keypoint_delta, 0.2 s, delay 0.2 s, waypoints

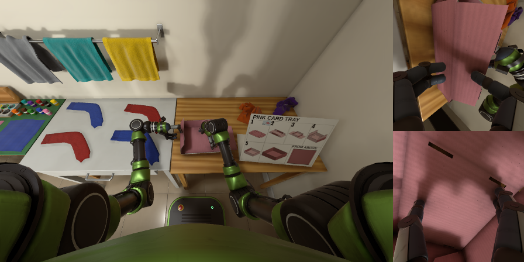R 66 753 425, 1 100 0, 58 -1 -82, 126, tips 0 -75 146, 12 74 147, -12 74 147. L -104 691 417, 75 66 4, 66 -75 4, 41, tips 0 30 129, 12 -29 131, -12 -29 131. Base. Head 0 57. Camera 770, 0 84 54, 100 0 0

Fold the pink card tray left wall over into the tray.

R498509502503503494505496496t500500499i500499501m500499501 L530505502492519500476517500t500503501i500498500m500498500 B500500500 E503500
